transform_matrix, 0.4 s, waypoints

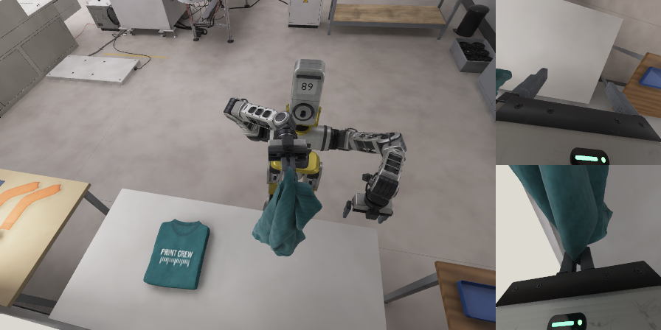R 556 -22 810, 98 18 0, -18 98 0, 8. L 496 253 529, 0 0 -100, 0 100 0, 110. Base. Camera 940 -22 1391, -57 -17 -81, -20 98 -6
right matrix: -0.003 -0.179 0.984 0.556 0.002 0.984 0.179 -0.022 -1.000 0.003 -0.002 0.810; gripper: 0.008
left matrix: -1.000 -0.001 0.000 0.496 -0.001 1.000 0.000 0.253 0.000 0.000 -1.000 0.529; gripper: 0.110
base: 0.000 0.000 0.000

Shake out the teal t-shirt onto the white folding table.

right matrix: 0.003 -0.182 0.983 0.556 0.002 0.983 0.182 -0.022 -1.000 0.001 0.003 0.885; gripper: 0.004
